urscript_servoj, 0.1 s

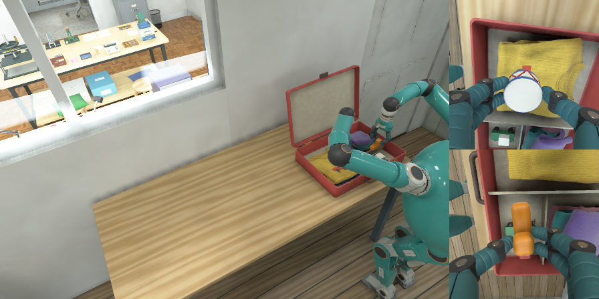R joints 125 45 -70 114 -72 93 -81, 377 -3 187, 1 1 -100, 100 -2 1, 21, tips 0 -20 145, 12 17 147, -12 19 146. L joints 143 85 -102 118 -65 85 58, 431 238 201, 0 0 -100, 100 0 0, 40, tips 0 29 145, 12 -27 146, -12 -29 147. Torso joints 396. Base. Camera -330 1267 1334, 67 -33 -67, -51 -85 -9
servoj([2.1903, 0.7921, -1.2143, 1.9851, -1.2628, 1.6234, -1.4171]) # right
rq_move(212) # right
set_thumb([0.000, -0.020, 0.145]) # right
set_index([0.012, 0.017, 0.147]) # right
set_middle([-0.012, 0.019, 0.146]) # right
servoj([2.5027, 1.4860, -1.7798, 2.0559, -1.1350, 1.4912, 1.0071]) # left
rq_move(175) # left
set_thumb([0.000, 0.029, 0.145]) # left
set_index([0.012, -0.027, 0.146]) # left
set_middle([-0.012, -0.029, 0.147]) # left
set_torso([0.396])
set_base([0.000, 0.000, 0.0000])

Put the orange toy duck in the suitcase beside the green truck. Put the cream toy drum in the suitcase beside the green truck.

servoj([2.1548, 0.7922, -1.2345, 2.0311, -1.3030, 1.5939, -1.3808]) # right
rq_move(242) # right
set_thumb([0.000, -0.008, 0.141]) # right
set_index([0.012, 0.007, 0.143]) # right
set_middle([-0.012, 0.010, 0.143]) # right
rq_move(204) # left
set_thumb([0.000, 0.015, 0.142]) # left
set_index([0.012, -0.016, 0.144]) # left
set_middle([-0.012, -0.018, 0.144]) # left
